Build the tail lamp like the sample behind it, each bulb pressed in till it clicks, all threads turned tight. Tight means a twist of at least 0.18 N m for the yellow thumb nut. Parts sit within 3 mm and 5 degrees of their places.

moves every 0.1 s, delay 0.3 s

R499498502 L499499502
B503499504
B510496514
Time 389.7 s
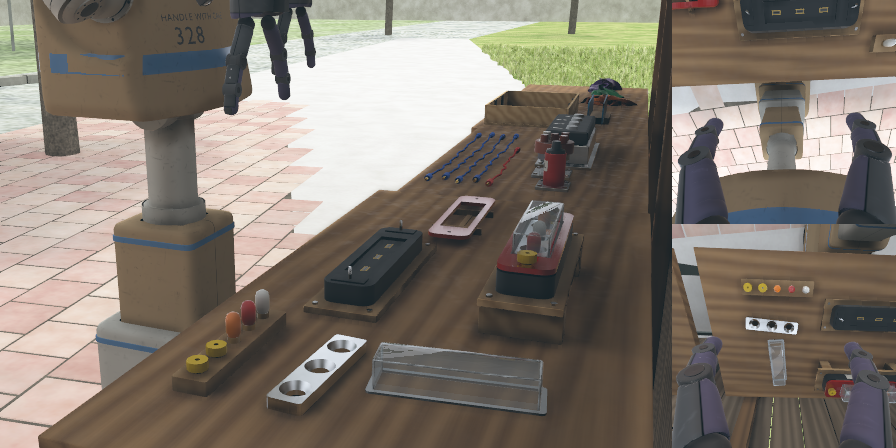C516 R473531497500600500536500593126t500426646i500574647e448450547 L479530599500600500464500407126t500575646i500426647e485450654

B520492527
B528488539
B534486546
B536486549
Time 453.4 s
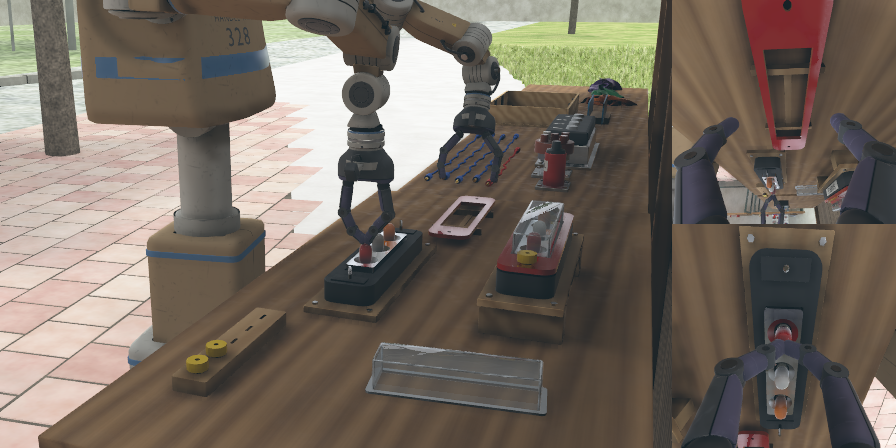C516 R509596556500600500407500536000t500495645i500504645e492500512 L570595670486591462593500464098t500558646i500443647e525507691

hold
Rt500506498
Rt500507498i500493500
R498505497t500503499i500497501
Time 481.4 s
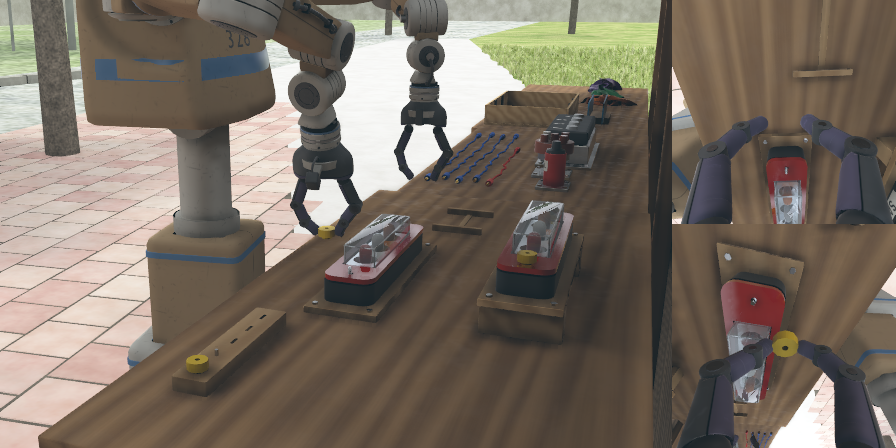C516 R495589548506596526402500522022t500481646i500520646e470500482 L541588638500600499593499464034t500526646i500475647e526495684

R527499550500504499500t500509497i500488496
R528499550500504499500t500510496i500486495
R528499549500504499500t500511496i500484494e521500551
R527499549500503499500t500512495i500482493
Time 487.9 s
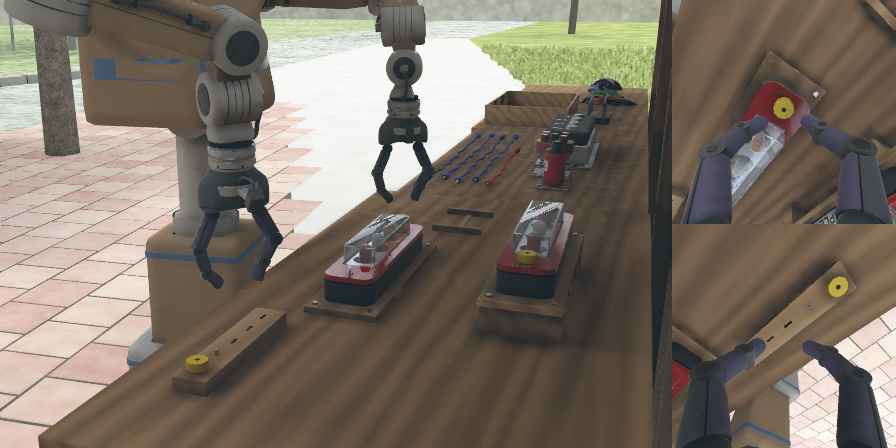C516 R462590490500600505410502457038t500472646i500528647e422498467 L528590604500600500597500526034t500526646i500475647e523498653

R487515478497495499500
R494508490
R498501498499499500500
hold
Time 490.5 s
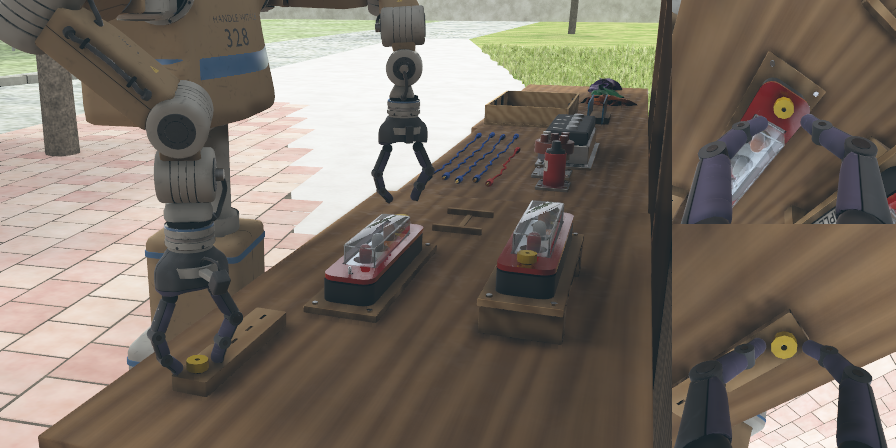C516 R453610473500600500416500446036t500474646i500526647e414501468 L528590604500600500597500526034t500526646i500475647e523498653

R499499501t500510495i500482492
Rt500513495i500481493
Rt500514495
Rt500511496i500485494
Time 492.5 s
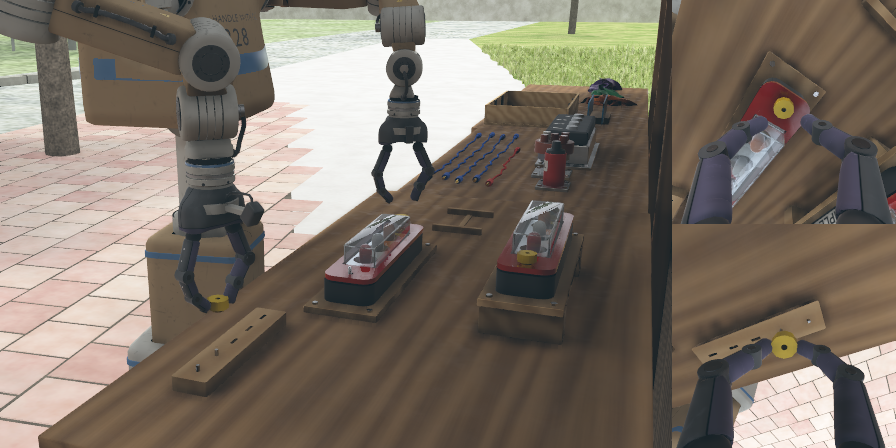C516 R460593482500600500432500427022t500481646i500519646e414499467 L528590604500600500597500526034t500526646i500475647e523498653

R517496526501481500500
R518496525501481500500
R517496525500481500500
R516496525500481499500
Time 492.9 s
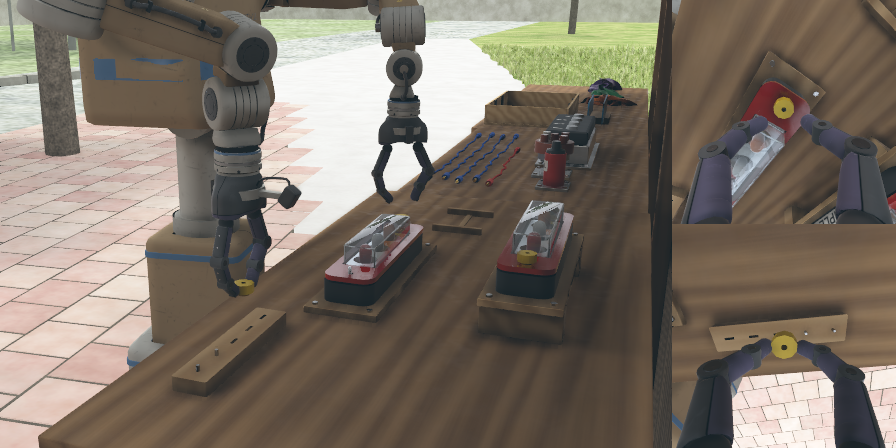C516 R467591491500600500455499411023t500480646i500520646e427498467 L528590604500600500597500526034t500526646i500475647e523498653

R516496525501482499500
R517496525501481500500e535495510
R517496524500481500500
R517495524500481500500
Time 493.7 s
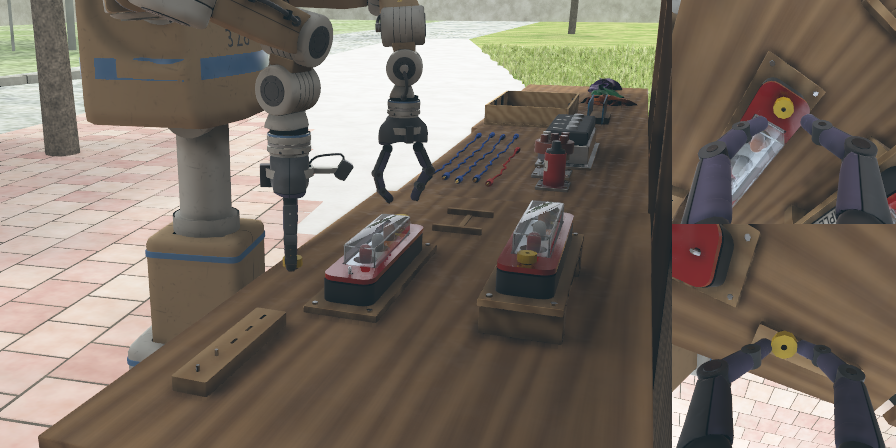C516 R482589511500600500509500400023t500480646i500520646e455496473 L528590604500600500597500526034t500526646i500475647e523498652

R517496525500481500500
R516496525500482500500
R517496524500482499500
R517496524501481499500
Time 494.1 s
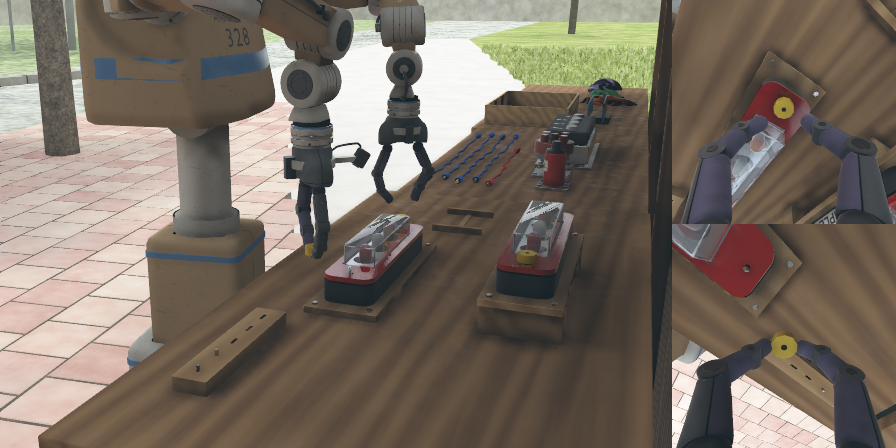C516 R489588521500600500536500407023t500480646i500520646e467495480 L528590604500600500597500526034t500526646i500475647e523498652

R516496524501481500500
R514496522500483500500
R512496519500486499500e515495520
R507497512500492499500
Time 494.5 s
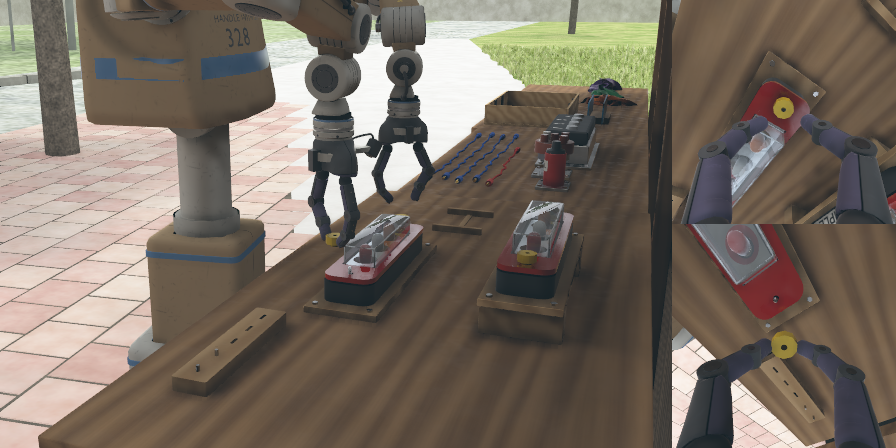C516 R497587531500600500559500420023t500480646i500520646e476495488 L528590604500600500597500526034t500526646i500475647e523498652

R502498505500497500500
hold
hold
hold
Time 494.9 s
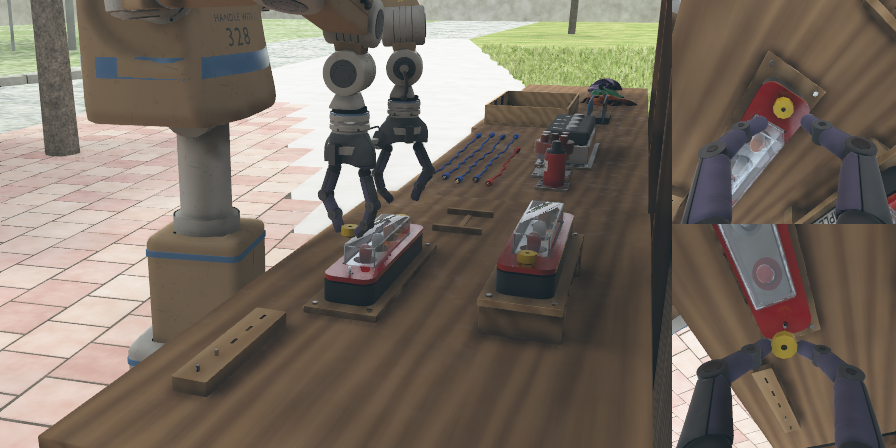C516 R502586538500600500574500433023t500480646i500520646e482493495 L528590604500600500597500526034t500526646i500475647e523497652

hold
hold
R499499500
hold
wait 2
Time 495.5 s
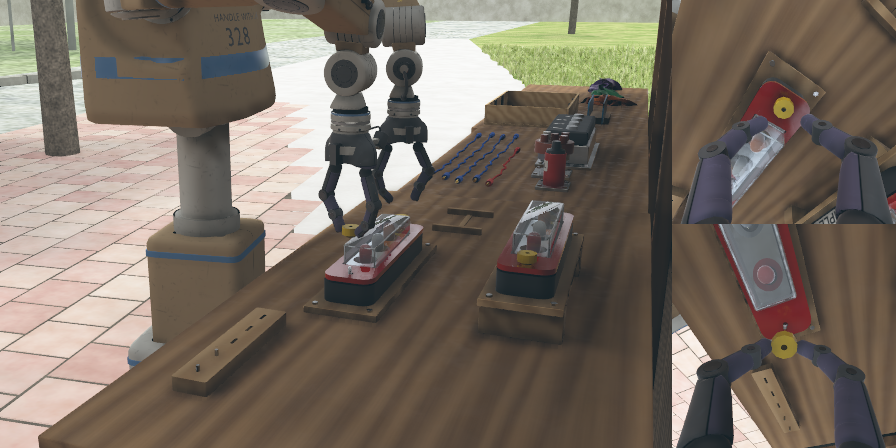C516 R502586538500600501574501433023t500480646i500520646e482493495 L528590604500600500597500526034t500526646i500475647e523498652

R498509501 L499507502
R497519501 L499514501
R498524500499500500500 L499517501
R498522500 L499516501
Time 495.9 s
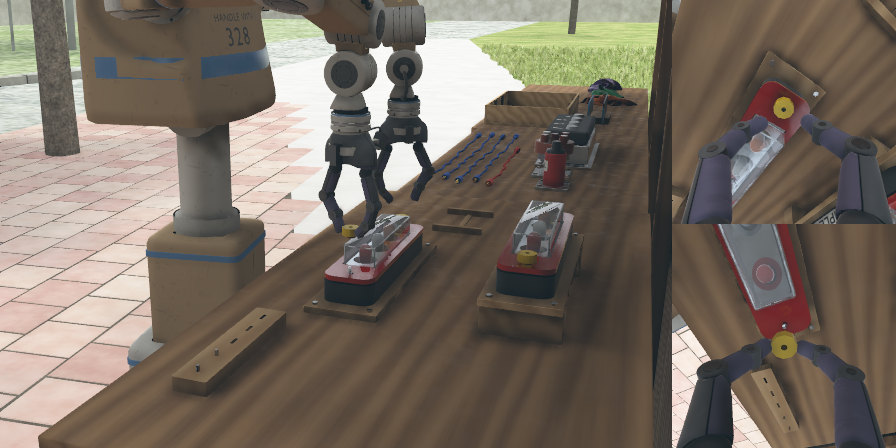C516 R502587538500600501574501433023t500480646i500520646e482493495 L528591604500600500597500526034t500526646i500475647e523498652

R498517501 L498514502
R498512501500500499500 L498511501t500494500i500506500
R499508501 Lt500488500i500512500
R499507501 Lt500493500i500506500
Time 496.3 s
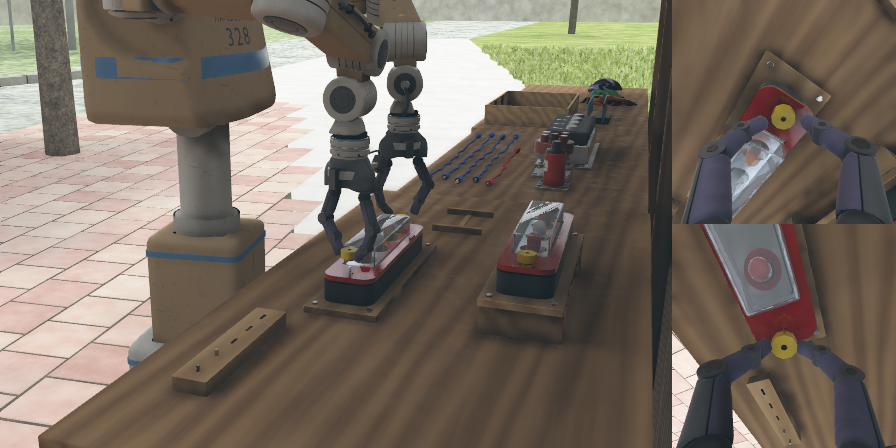C516 R502597538499600500574500433023t500480646i500520646e483499496 L528598604500600500597500526034t500526646i500475647e522502651

R499504501 L499499502t500497499i500506498
Lt500493496i500513494
Rt500507498i500490497 Lt500488494i500519491
Rt500508498i500488497 Lt500488495i500518492
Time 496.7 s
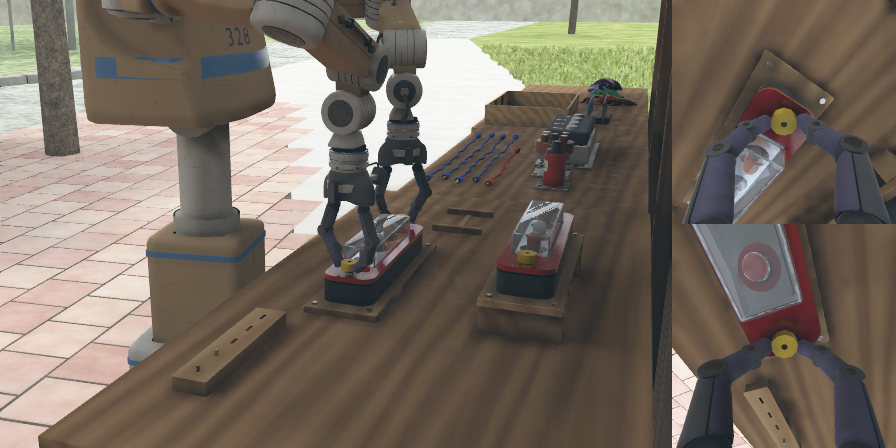C516 R502601538500600500574500433022t500481645i500520646e483503497 L528600604500600500597500526025t500521647i500480648e522504651

R499499501500504500500t500510497i500485496 L500498501500504500500t500487496i500519493
R500497502502525500500i500484495 L499498501500525500500i500518494
R500496502504548500500t500511496i500483494 L499498501499548500500t500488496i500517494
R500497501505559500500 L499498501498559500500t500489496
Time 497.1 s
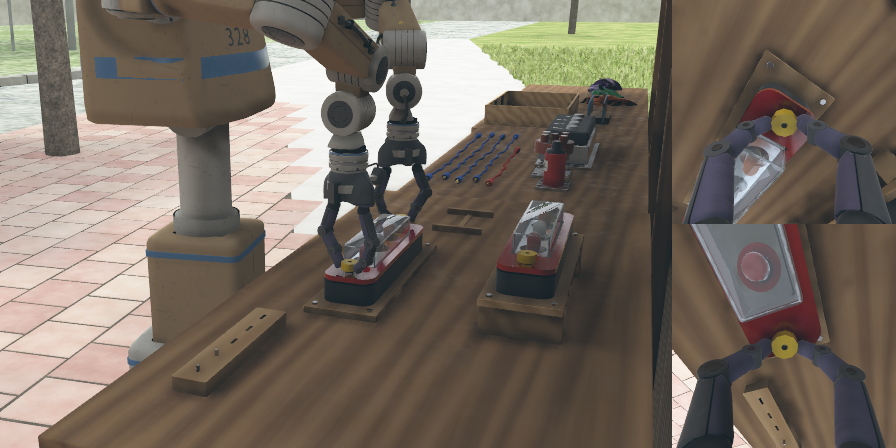C516 R502601538500600500574500433022t500481645i500520646e483503497 L528601604500600500597500526023t500520645i500481646e522504651

R501497501505561501500i500484494 L499499502497561500500
R501497501503563502500t500511496i500485495 L499499502496563500500
R501497501502563503500e497505497 L500498502495563500500e501485500
R501497501501563503500 L500498502495563499500e502489502
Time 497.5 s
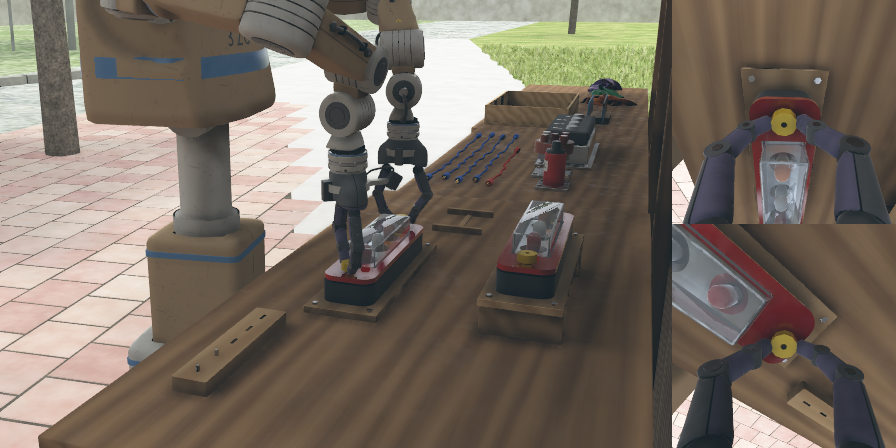C516 R502601538501600505517505402022t500480646i500519646e480505493 L528601604500600499592500460022t500520646i500481646e522501650

R501497501501563503500 L499499502496563497500
R501497500500562504500 L499499502497562496500e501498501
R500497500499562504500e505498505 L499498501498561496500e500503500
R500497500497563504500e509492509 L499499501498562496500i500515495e500502502
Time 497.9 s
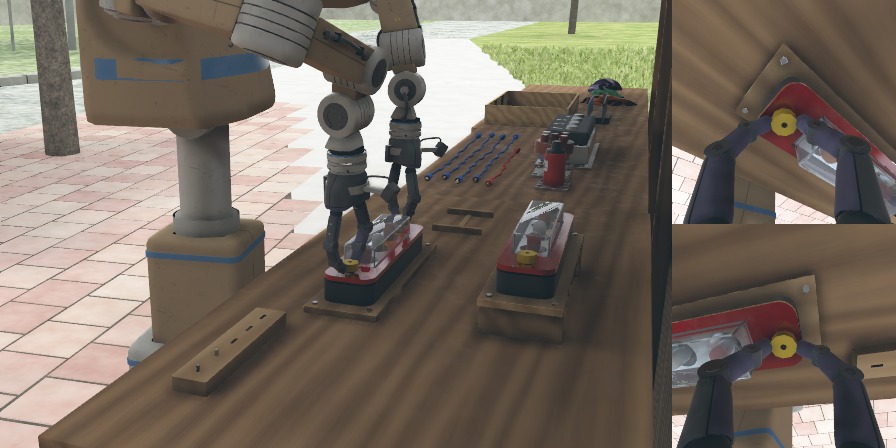C516 R502601538502600506433506426022t500480646i500519646e478508491 L528601604497600494525495403022t500520646i500481646e522496651

R500497500496563503500e510492510 L499499501498563496500e500501499
R499498500497562502500e509494510 L499498501499563496500
R499498500498558502500t500508497i500489496e506494506 L498498501500558496500t500491497i500512496
R498497499499538501500t500503499i500496499 L498498501500538497500t500497499i500504499e497495493
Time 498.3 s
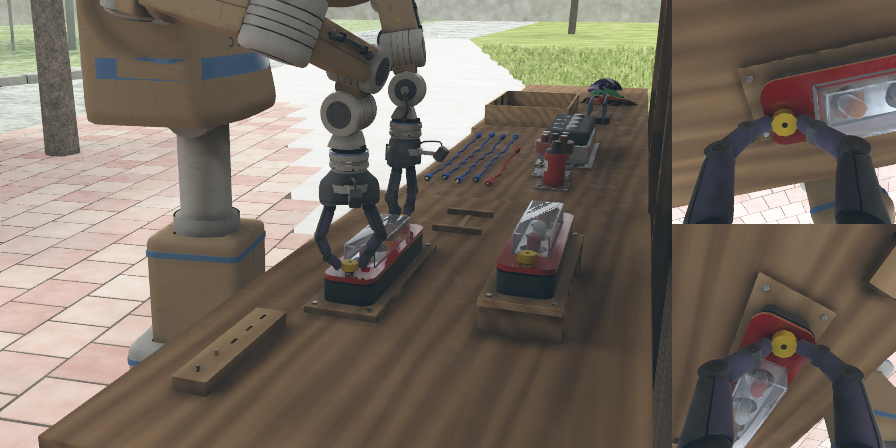C516 R502600539501600503400500505022t500480646i500519647e480508493 L528601604497600493441493420022t500520646i500481646e522495651

R498496499499510500500t500499500i500501500 L499496501500510499500t500501500i500499500
R498494500500478500500t500497500i500503500 L499493502500477502500t500503500i500497500
R498492500501452499500t500496500i500503500 L500490503499452503500t500503500
R498493500502440498500 L500492503500441504500
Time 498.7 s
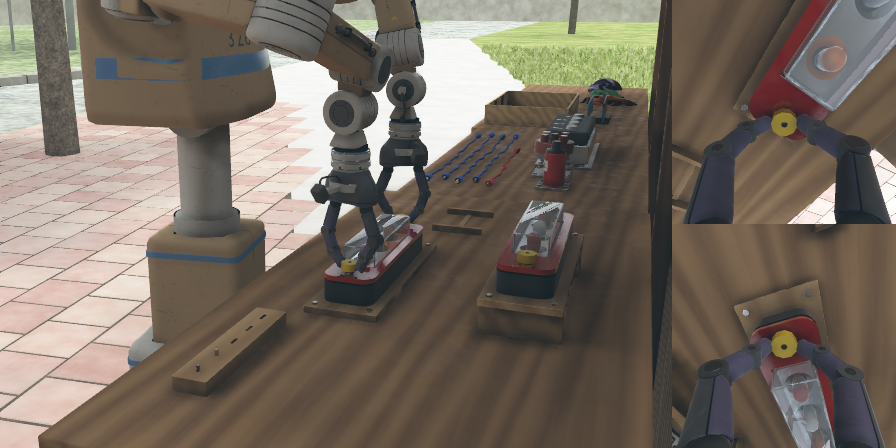C516 R503600538500600501424500565023t500480646i500520647e482507495 L528601604498600495404497472023t500520646i500481646e521492648

R498495500502437497500i500502500e498489496 L500496502501437504500i500498500
R499496499502439496500e497489495 L499499502502439504500
R499496499502439496500e497489495 L499499501502439504500
R498497500501438496500 L498500501502439503500i500499500
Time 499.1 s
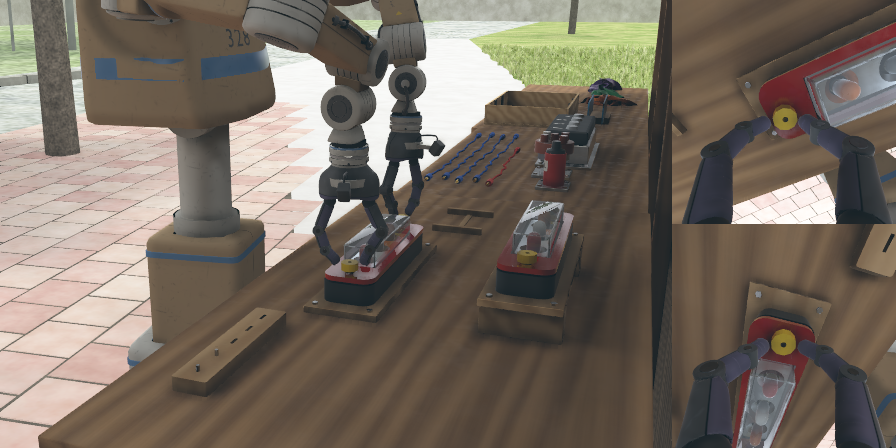C516 R502598538501600503400501504030t500476646i500523647e481504494 L528598605497600494442493419029t500524646i500478646e523494653

R499498501499437496500 L498501501502438503500
R499498501499438496500 L498501500503438502500
R499498501498437496500 L498501499505437501500
R499499501498438495500 L498501499505438500500
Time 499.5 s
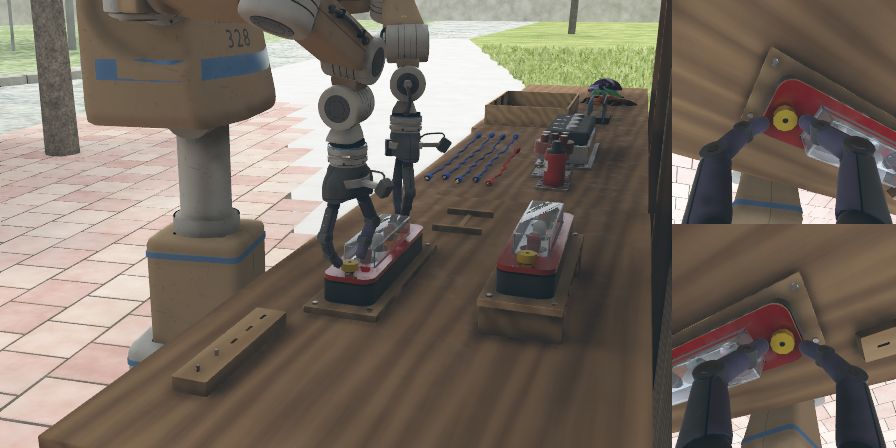C516 R502598537502600506426506433031t500476646i500524647e480500492 L528598605497600494515494401031t500524646i500477647e524501656

R499501502498438496500t500506500i500494500e505492506 L498503500504438500500t500494500i500506500e495507489
R499504503497438497500t500511500 L499504501502438500500t500498500i500503500e497503492
R500506504496442498500t500507500i500494499 L499503501501442500500t500495499i500508498e498501494
R500505503497462499500t500500499i500494500 L499502502500462500500t500492497i500512496
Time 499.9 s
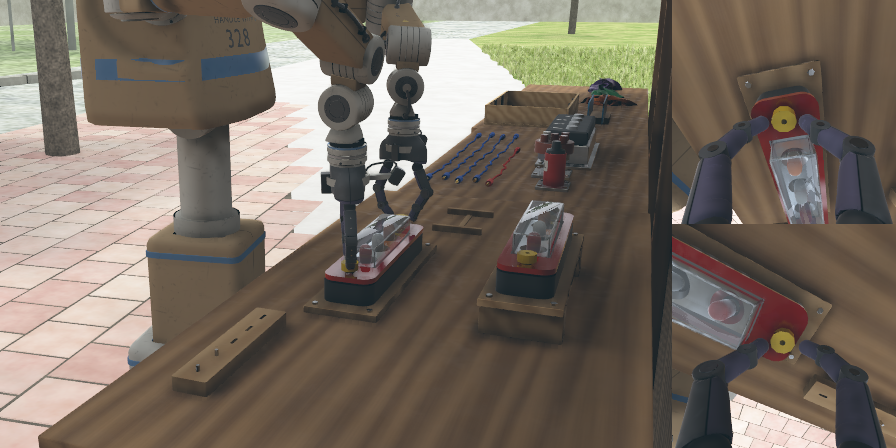C516 R502598537503600506517505402031t500476646i500524647e481497493 L528599604500600498592500460031t500524646i500476647e522507654

Rt500504498i500492497 L499499501500485500500t500490496i500515494
R499500500500498500500t500508497i500486495
R499500501500500500500t500510497 Lt500490497i500515495
Rt500511497i500486495
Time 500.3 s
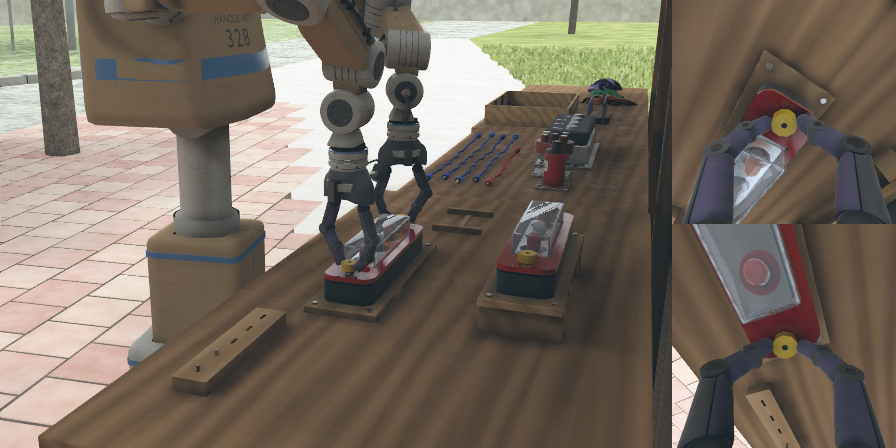C516 R502600538501600503574501433023t500480646i500520648e484495498 L528601604500600500597500525023t500520646i500481646e522508652

R499499501500504500500i500485495 L499498501500504499500
R499499500502525501500t500512496i500483494 L499498501500525499500
R499500500504548501500 L499498501499548500500
R499500500503560502500 L499498501498560500500
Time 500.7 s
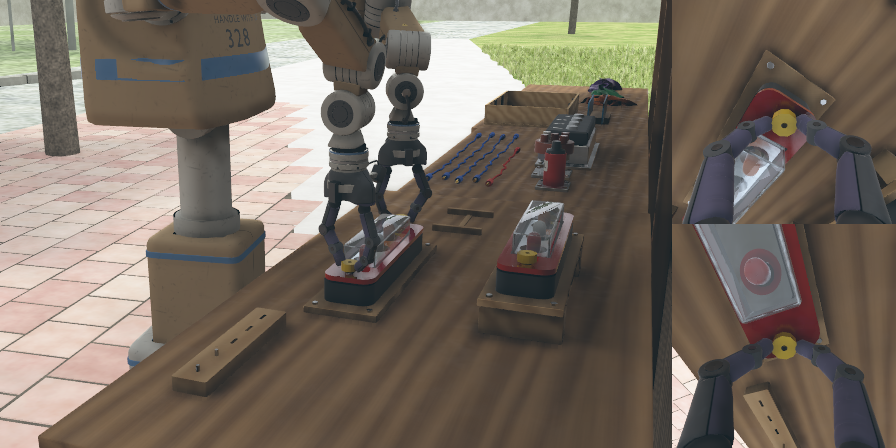C516 R502600538501600503574501433021t500481646i500519647e485495498 L528601604500600500597500525022t500520646i500481646e522508652

R498500500502562503500 L499498501497562500500
R498500500502564504500e497508497 L499498502496563500500
R499500500502564504500 L499498502495563499500
R499500501501563504500 L499498502496562498500
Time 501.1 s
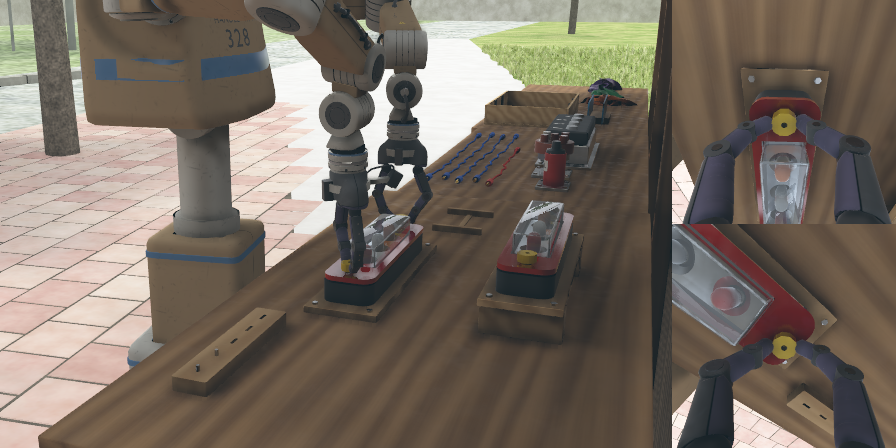C516 R502600538502600506518506402021t500481646i500519647e482498495 L528601604500600498592499460022t500520646i500482646e522505652

R498500501501563504500 L499498501497562498500e499485494
R498500501500563504500 L499499501497562497500
R499500501499562504500 L499498501497561496500e499491496
R499500502498564504500 L499498501498563496500e500495495
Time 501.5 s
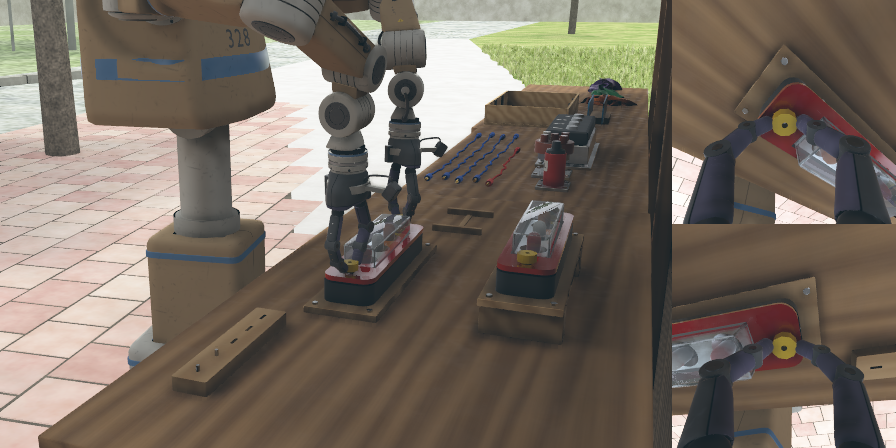C516 R502600538502600506434506425021t500481646i500519646e481501493 L528601605498600494525495403022t500520646i500482646e523500653

R499500502497564504500 L499499501498563496500e500499497
R498500502498564503500 L498498501499563496500e499498496
R499499502498559502500t500509497i500487496 L498498501500558496500t500492497i500510497
R498499501499538501500t500503499i500495499 L498498501500538498500t500497499i500504499
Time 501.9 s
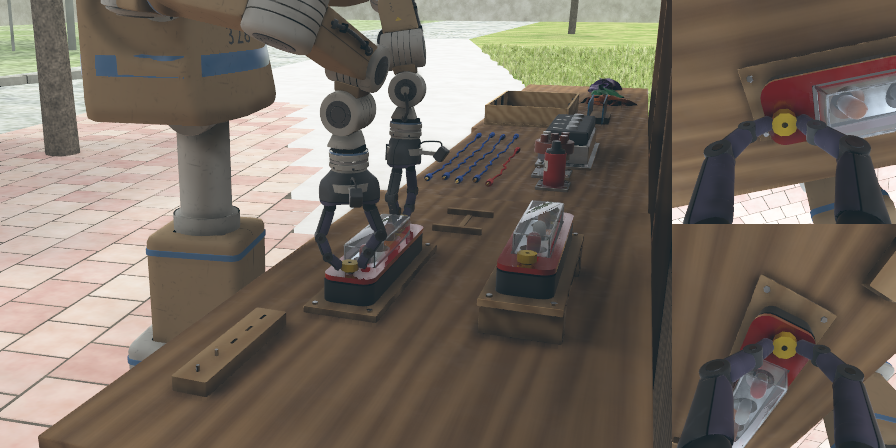C516 R502600538501600503400501505021t500481646i500519647e481504494 L528601604497600494441493420022t500520646i500482646e522495651

R498498501500511500500t500499500i500501500 L498496501500511500500t500501500i500499500
R499496502500478500500t500497500i500503500 L499493502500477502500t500504500i500498500
R499494501501453499500t500496500i500504500e501489499 L500490503499452503500i500498499
R499494501502440498500e499487496 L500492504500440503500
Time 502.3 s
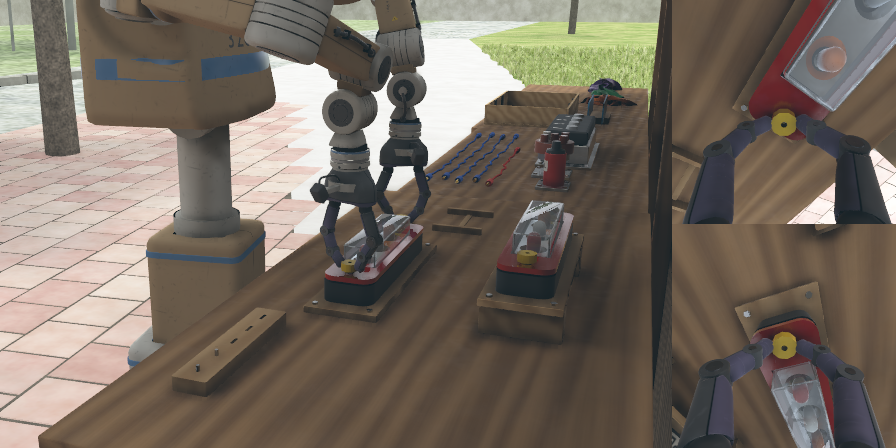C516 R502600538500600501424500565022t500481646i500520647e481508495 L528601604497600495404496473023t500520646i500481646e521493648

R498495500503439497500e497490495 L500496503501439504500i500499500
R498496499502438496500t500499500 L499499502502438504500t500501500
R499495499502438495500 L499499501502438504500i500498501
R498497499501437496500 L499500501502437503500
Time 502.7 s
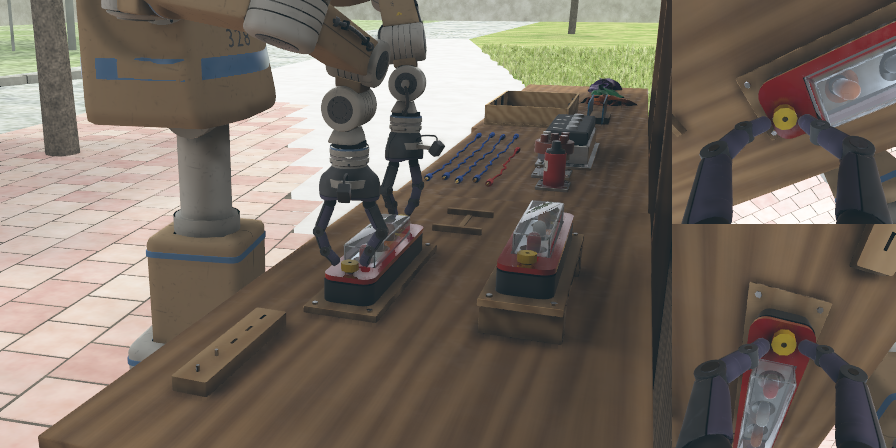C516 R502599538501600503400501505030t500476646i500523647e481504494 L528598605497600493441493419029t500524646i500478646e523495653

R499498500499437496500 L499501500503438503500
R499499501498437496500 L498501500504437502500
R499498502498438496500e505490505 L498500499504438501500
R499499501499438496500 L498501499504438500500
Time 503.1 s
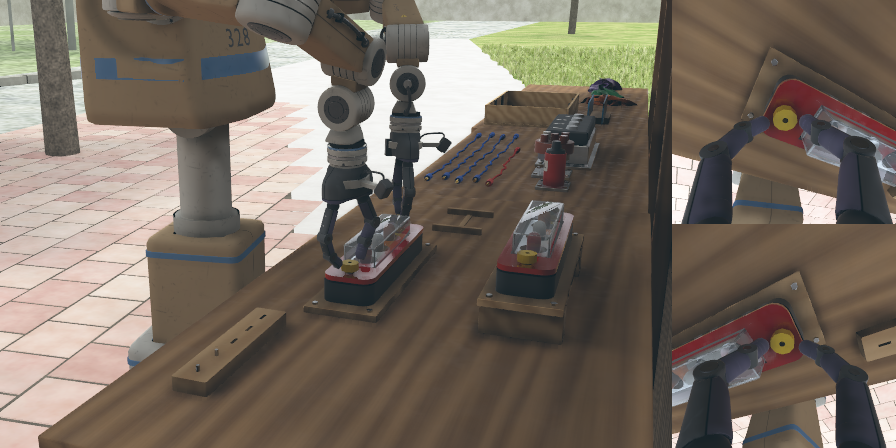C516 R502598537502600507433506426031t500476646i500524647e479501492 L528598605498600494526494404031t500525646i500477646e524501656

R499500501498438496500t500506500i500494500 L498503500504438500500t500494500i500506500e495508489
R499504503497438497500t500511500 L498504501503439500500t500498500i500502500e496502491
R500507504496441498500t500505500i500494500 L499503501501442500500t500495499i500508498e498502495
R500505503497462499500i500498499 L499502502500462500500t500498499i500503499
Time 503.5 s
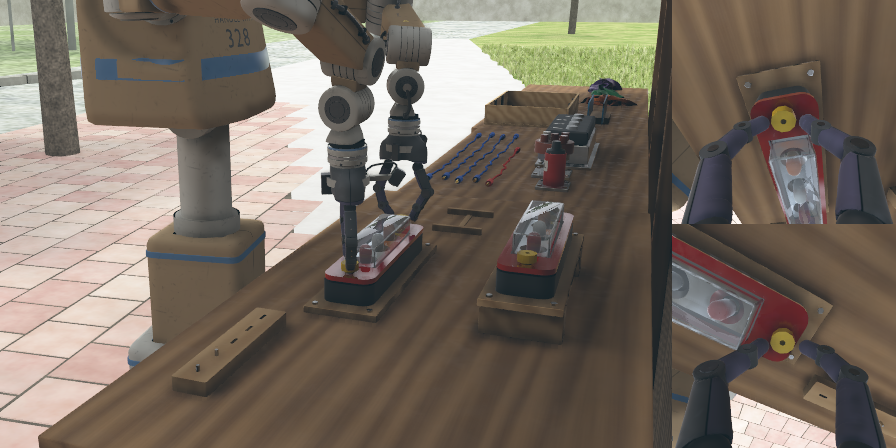C516 R502598537502600506517506402031t500476646i500524647e481498493 L528599604500600498592500460031t500524646i500477647e522507654

R500502501t500504498i500491497 Lt500494499i500508498
Rt500508497i500486495 Lt500491497i500513496
Rt500507497i500489496 L499499501500500500500t500490497i500516495
R499499501500504500500t500506498i500492497 L499499501500504500500t500490497
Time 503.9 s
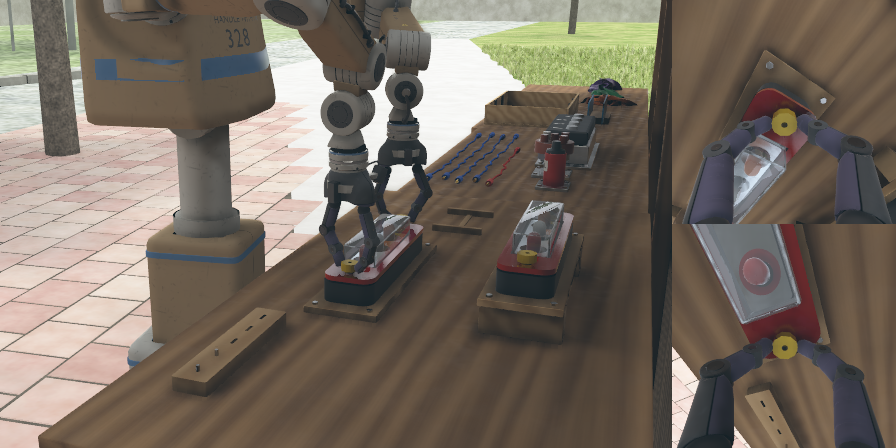C516 R502600538501600503574501433023t500480647i500521647e484496497 L528601604500600500597500525024t500521646i500481646e522509652

R499499501502525501500 L499499501500524500500
R499499500504548501500 L499499501500547499500
R499499500503559502500 L499499501498559499500
R499499500502562503500i500491498e496506495 L499499501497563500500
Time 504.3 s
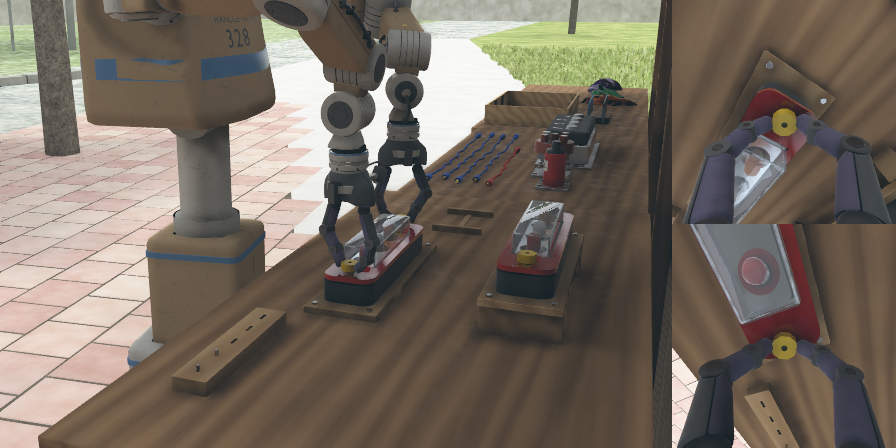C516 R502601538501600503571502429022t500481646i500520647e484497497 L528601604500600500598500520022t500520646i500482646e522509652

R499499501502562504500t500508497i500490497 L499499502496563500500
R499499501501563504500t500509497i500488497 L499499502495563500500
R499499501501563504500t500510496i500487496 L499499502496562499500
R499499501501563504500t500512496i500485495 L499499501496563497500e500484496
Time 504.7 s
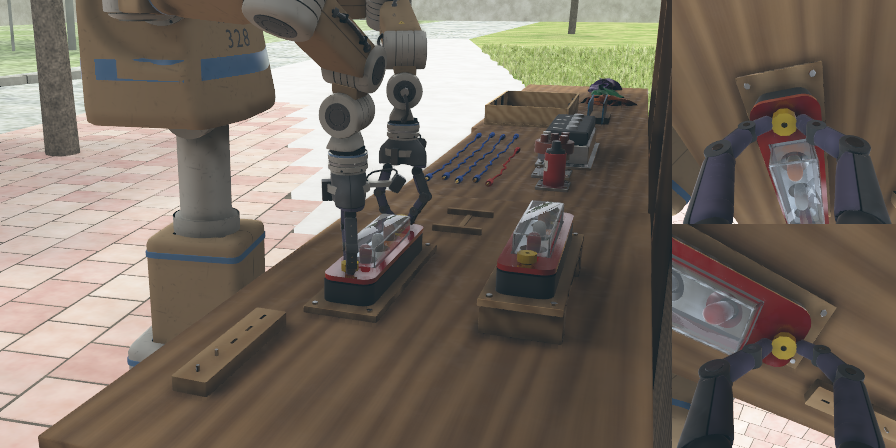C516 R502601538502600506506506400022t500480646i500519646e481500494 L528601604500600498587499451022t500520646i500482646e522504652

R499499501500563504500t500513495i500484494 L499499501497563496500
R499499501499562504500 L499499501498562496500
R499499502498561504500 L499499501498561496500e499495496
R499499502497562503500t500512496 L499499501498562497500e500501499
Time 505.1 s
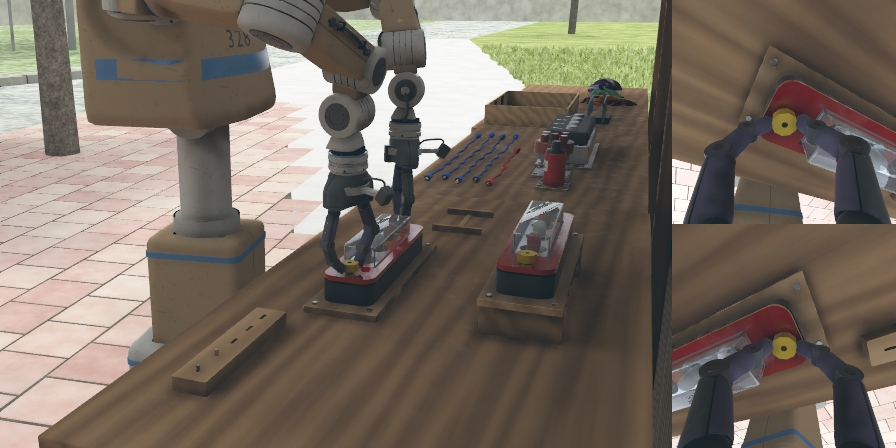C516 R502601538502600506418505443021t500481646i500519646e480503492 L528601605498600494503494400022t500520646i500482646e523498653

R499499502497563503500 L498499501499563497500e499502497
R499499502498558502500t500509497i500487496e505501507 L498499501500558496500t500492497i500511496
R499498501499537501500t500503499i500496499 L498498501500537497500t500497499i500504499
R499497501500510500500t500499500i500501500 L498497501500510500500t500501500i500499500
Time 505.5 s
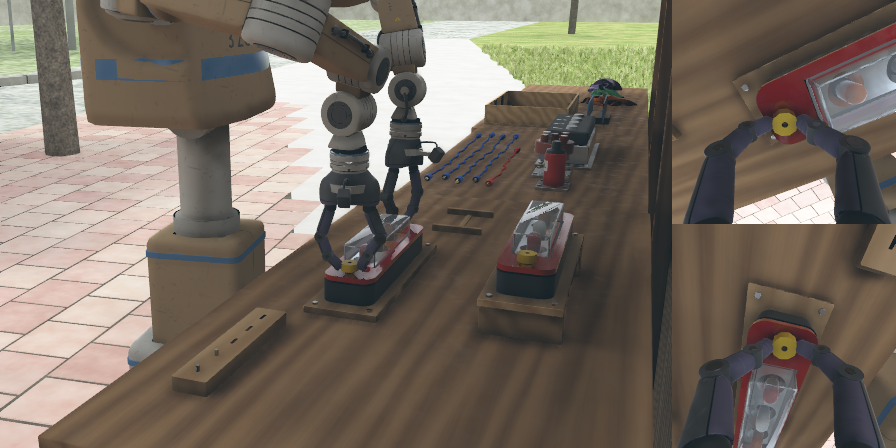C516 R502601538501600502404500528021t500481646i500519646e481507494 L528601604497600494424494435022t500520646i500482646e522495651

R498495501500478500500t500497500i500503500 L499493502499478502500t500504500i500497500
R498494501501453499500t500496500i500504500 L500490503499453503500t500504500
R499494501502441498500 L500492504500441504500
R499495500503438497500e497488494 L500497503501438504500i500499500
